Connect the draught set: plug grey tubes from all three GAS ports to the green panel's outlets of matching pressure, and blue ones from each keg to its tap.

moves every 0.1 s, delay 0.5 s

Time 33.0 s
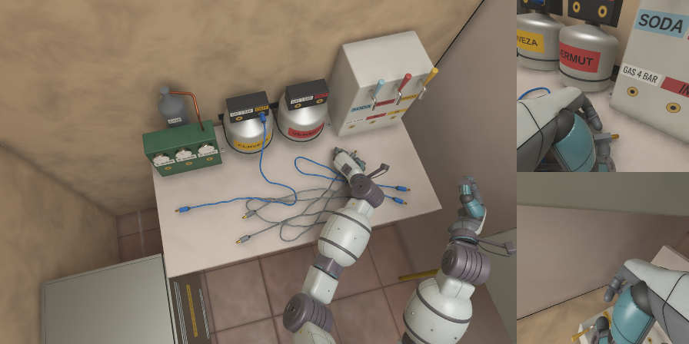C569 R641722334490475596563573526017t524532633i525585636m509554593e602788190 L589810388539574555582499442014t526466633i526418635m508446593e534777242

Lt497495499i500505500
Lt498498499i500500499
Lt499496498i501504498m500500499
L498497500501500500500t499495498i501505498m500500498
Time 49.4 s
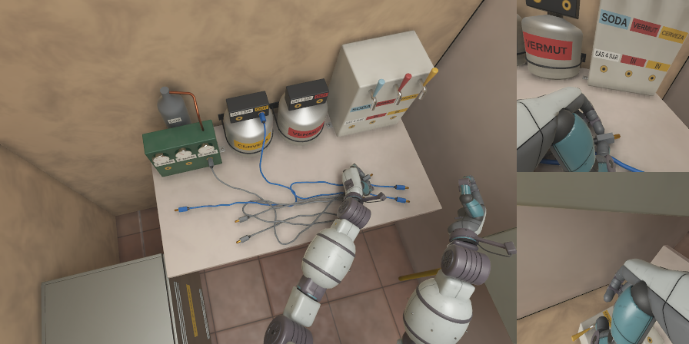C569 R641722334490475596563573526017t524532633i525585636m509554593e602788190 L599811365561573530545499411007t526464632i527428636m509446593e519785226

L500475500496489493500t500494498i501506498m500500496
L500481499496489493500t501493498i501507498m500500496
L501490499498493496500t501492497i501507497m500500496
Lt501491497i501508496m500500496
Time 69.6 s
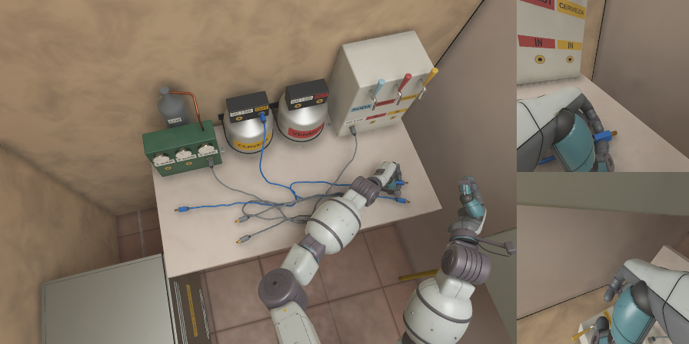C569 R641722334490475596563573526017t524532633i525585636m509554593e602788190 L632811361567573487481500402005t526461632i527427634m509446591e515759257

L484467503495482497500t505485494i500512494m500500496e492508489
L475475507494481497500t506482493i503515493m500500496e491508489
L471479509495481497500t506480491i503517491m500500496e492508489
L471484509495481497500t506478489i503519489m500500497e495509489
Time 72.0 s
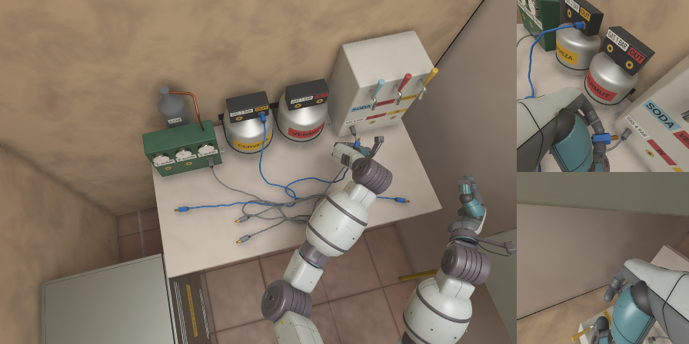C569 R641722334490475596563573526017t524532633i525585636m509554593e602788190 L580767380552565556585459468004t520460633i527429635m509444579e518766251

L474489524494481497500
L476493528495482498500
L478496533495483498500
L484499532496488499500e515468524
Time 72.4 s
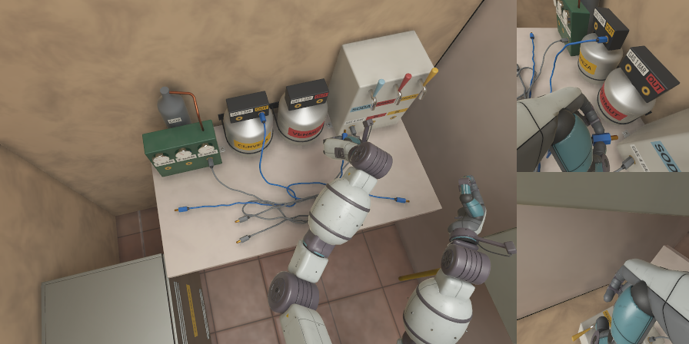C569 R641722334490475596563573526017t524532633i525585636m509554593e602788190 L569762385539567563589454494004t520460633i527429635m509444579e522762257

L489501526499494500500e508474518
L494502516e503486509
L497500507e502495504
L499500501500500500500
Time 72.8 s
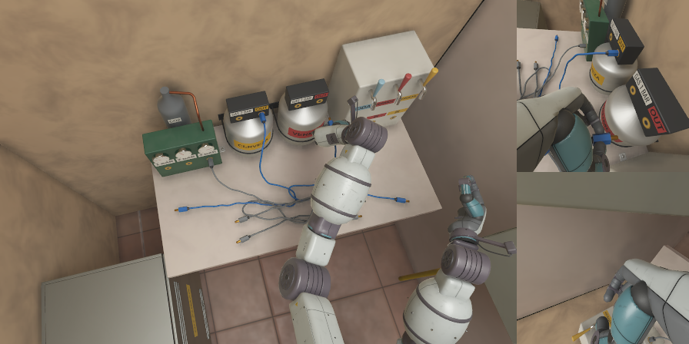C569 R641722334490475596563573526017t524532633i525585636m509554593e602788190 L558758395526571566584450520004t520460633i527429635m509444579e530753266

Lt506480490i503517490m500500499
Lt506484493i503514493m500499498
Lt505488495i501510495
Li498509495
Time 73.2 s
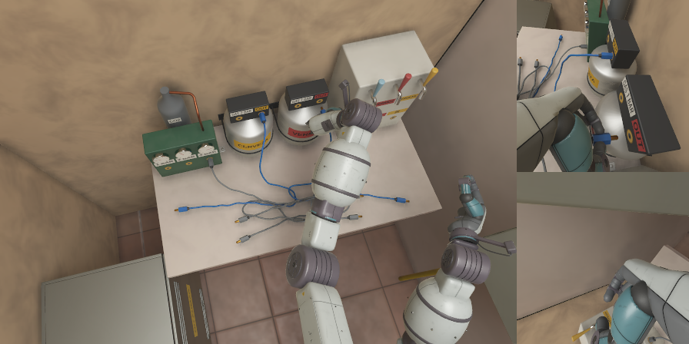C569 R641722334490475596563573526017t524532633i525585636m509554593e602788190 L554758405521572566582450528004t520460633i527429635m509444579e534742273

Lm500501500
hold
hold
hold
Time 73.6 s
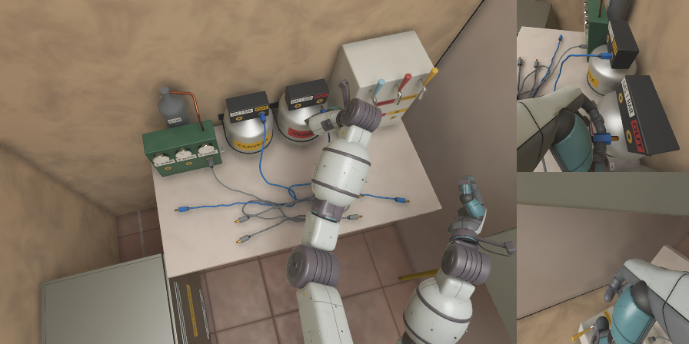C569 R641722334490475596563573526017t524532633i525585636m509554593e602788190 L554758405521572566582450528004t520460633i530429635m509444577e534742273

hold
L499499504501500501500t505488495i502510495m500500501
L499498509503500501500
L499498511504500501500
L498499511504500501500
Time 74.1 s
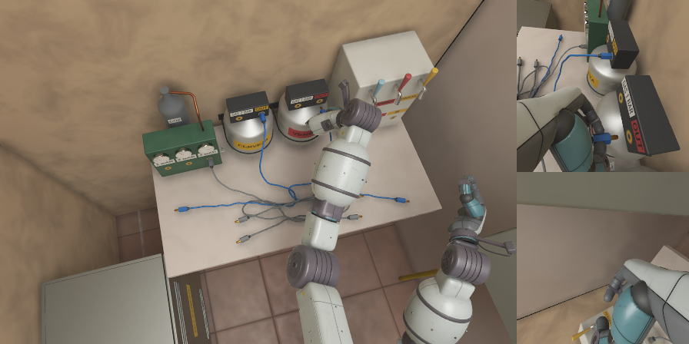C569 R641722334490475596563573526017t524532633i525585636m509554593e602788190 L554759405521572566582450528004t520461633i527428635m509444577e534742273

L498501509
L498502507
L498502505501500497500
L498499504502500493500
L497499503502500489500
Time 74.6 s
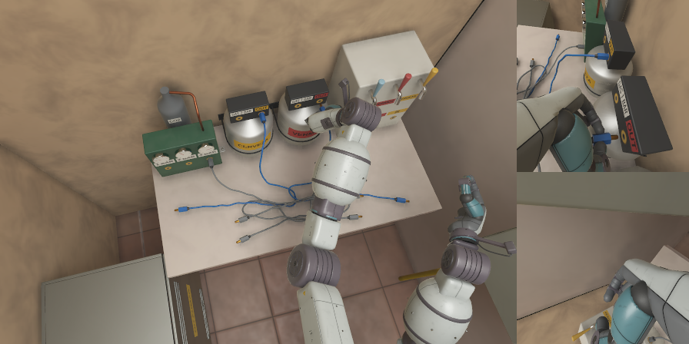C569 R641722334490475596563573526017t524532633i525585636m509554593e602788190 L553758408521570569582450526004t521461633i527428635m509444578e535741274

L497499504502500489500t505486494i502512494
L498499504502500492500t505484493i503514493
Lt506482492i503516491
Lt506480490i503518489
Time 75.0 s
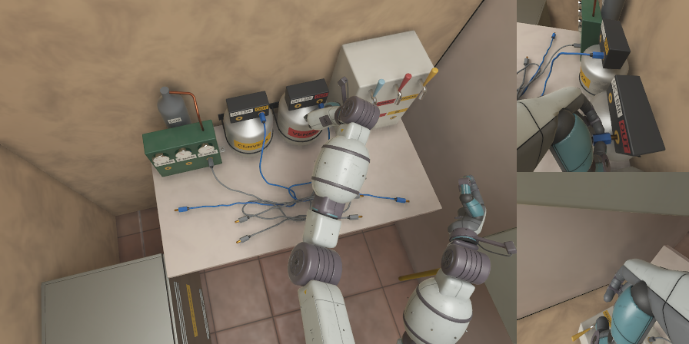C569 R641722334490475596563573526017t524532633i525585636m509554593e602788190 L553758411521568570582449525004t521461633i527428635m509444578e535740275

Lt507478489i502520488
L500499503500500499500t507477489i502521488
L499500505501500494500
L498501507502500490500
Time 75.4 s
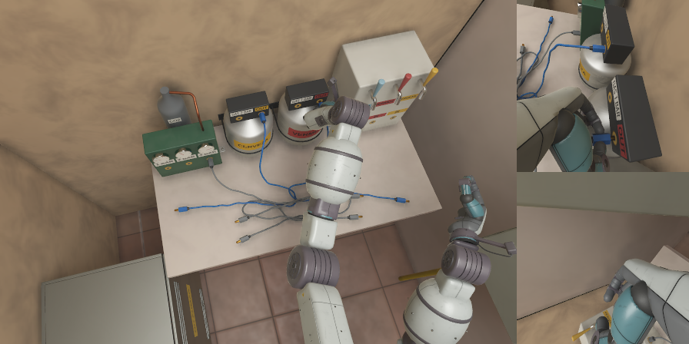C569 R641722334490475596563573526017t524532633i525585636m509554593e602788190 L552758412530563572575438523004t520460633i528428635m509444578e534742273

L498501509501499492500
L498500510
L498500511499499499500
L498500512
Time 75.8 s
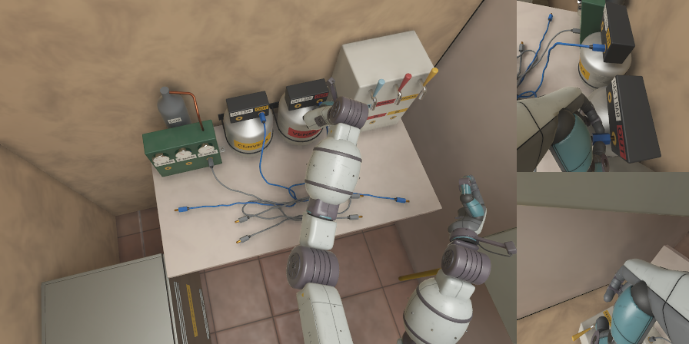C569 R641721334490475596563573526017t524532633i525585636m509554593e602788190 L552758412530562573574437523003t519460633i527428635m509444578e534742273

L498500512
hold
hold
hold
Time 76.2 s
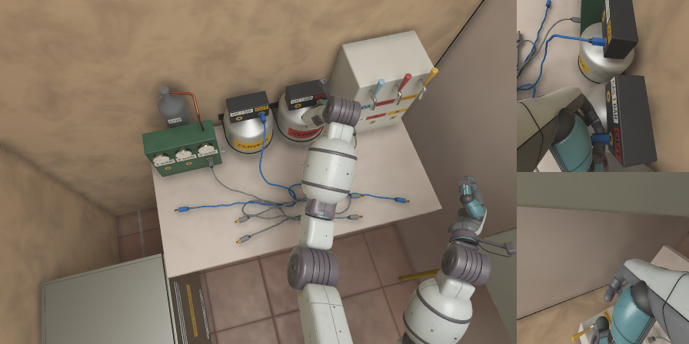C569 R641721333490475596563573526017t524532633i525585636m509554593e602788190 L552758414535558574567429523003t518459633i527428635m509444578e534742273

L500501504500501500500t507483492i503516491
L501502501501502500500t502494498i501506498
L501502499t499500500i500500501e494505497
L501502498501502500500t500501500i500499500e494504498
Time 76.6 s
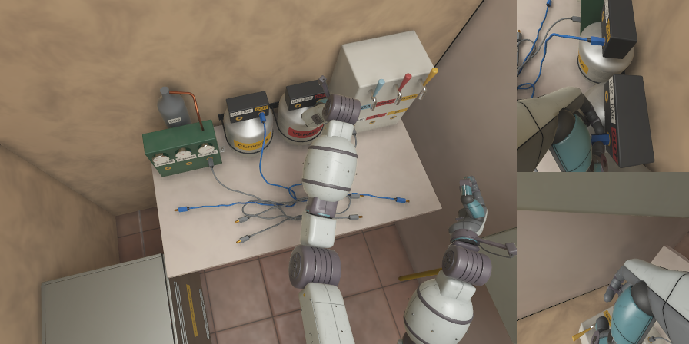C569 R642721333490475596563573526017t524532633i525585636m509554593e602788190 L552758415535558574567429524003t518459632i527428635m509444578e535740274

Lt500500499i500499500
L502500499t500500499i500499500
L502500499t500502499i500497500
Lt502506500i499491500m500501504
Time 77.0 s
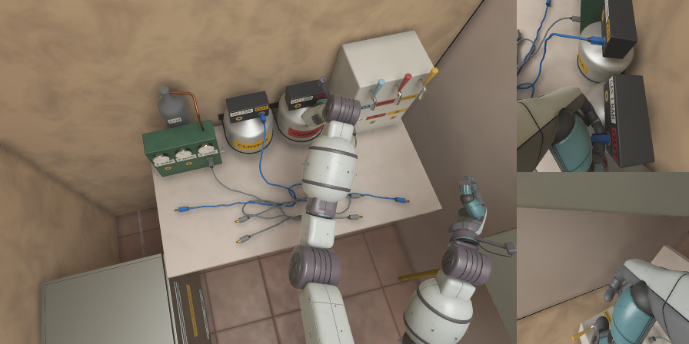C569 R641721334490475596563573526017t524532633i525585636m509554593e602788190 L552758415535557574567429523003t518460633i527428635m509444578e535742274

L501499500t504510500i498487499m500502508
Lt505506501i499491500m500501510
Lt504501501i500497500m500501509
Lt502497500i500501500m500500507
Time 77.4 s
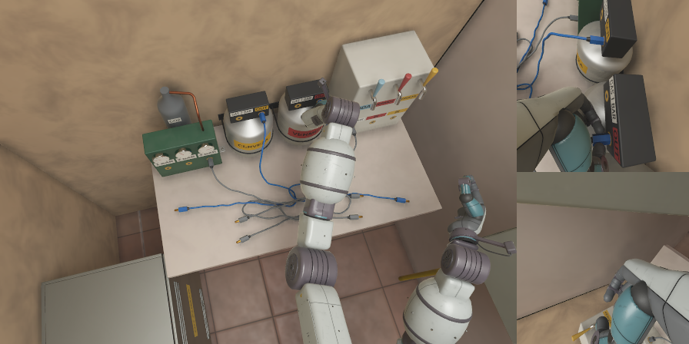C569 R641722334490475596563573526017t524532633i525585636m509554593e602788190 L552758414536557574567429521007t518462633i527427635m509444578e533743273

Lt501498500m500499505
Lm500499505
L498498495
L496492484m500499504
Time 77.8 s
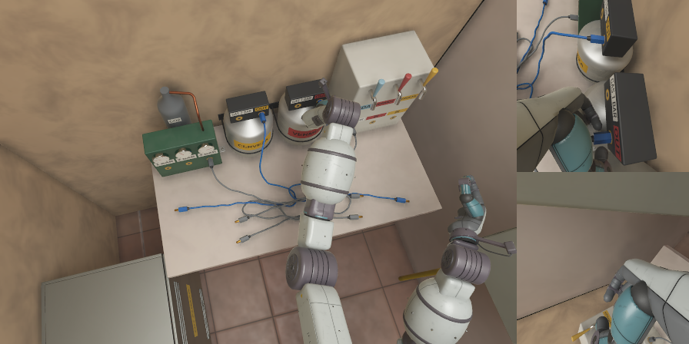C569 R641722334490475596563573526017t524532633i525585636m509554593e602788190 L553758414536557574567429521020t521470633i525415635m509446585e533743273

L495486472501504501500
L497479464504509503500m500500499
L504483462505514504500e474527476
L514494466506516505500
